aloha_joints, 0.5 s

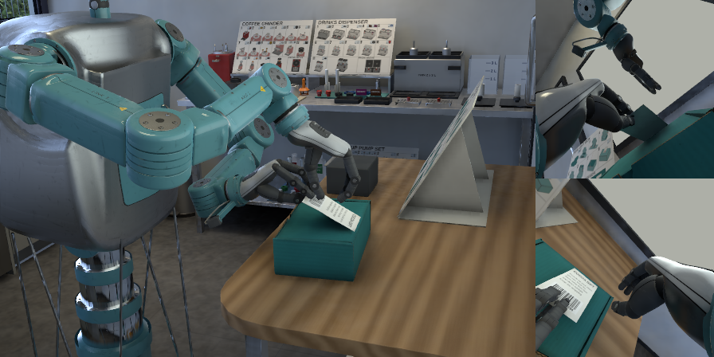R joints 80 21 -78 105 38 -91 76, 528 -38 164, 3 0 -100, 100 3 3, 25, tips 15 27 124, 21 67 125, 4 66 125. L joints 46 20 -98 106 111 97 -84, 465 35 131, 93 2 -37, -37 -1 -93, 0, tips 15 -40 124, 22 -51 126, 4 -52 124. Torso joints 301. Base. Camera 759 -1071 539, -31 90 -31, 95 31 -5
[0.806, 0.354, -1.715, 1.857, 1.946, 1.691, -1.458, 0.00, 0.015, -0.040, 0.124, 0.022, -0.051, 0.126, 0.004, -0.052, 0.124, 1.399, 0.371, -1.362, 1.832, 0.655, -1.584, 1.325, 0.26, 0.015, 0.027, 0.124, 0.021, 0.067, 0.125, 0.004, 0.066, 0.125, 0.301, 0.000, 0.000, 0.000]

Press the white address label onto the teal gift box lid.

[0.749, 0.341, -1.741, 1.787, 1.894, 1.701, -1.398, 0.00, 0.016, -0.048, 0.122, 0.021, -0.045, 0.124, 0.004, -0.048, 0.124, 1.399, 0.371, -1.362, 1.832, 0.655, -1.583, 1.325, 0.26, 0.015, 0.027, 0.124, 0.021, 0.067, 0.125, 0.004, 0.066, 0.125, 0.301, 0.000, 0.000, 0.000]
